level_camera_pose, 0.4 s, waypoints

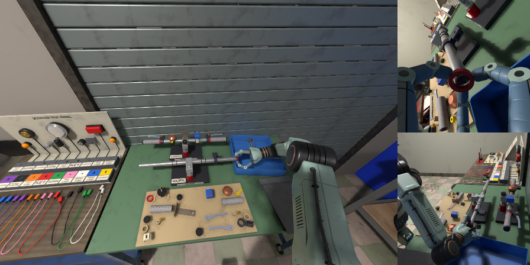R 217 629 509, -95 33 -1, 32 94 13, 28, tips 0 -27 133, 18 10 132, -17 8 131. Base. Camera 739, 0 64 77, 100 0 0
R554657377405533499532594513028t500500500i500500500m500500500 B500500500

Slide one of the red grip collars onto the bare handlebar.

R555658377406533496533594506013t500515491i487490491m513493492
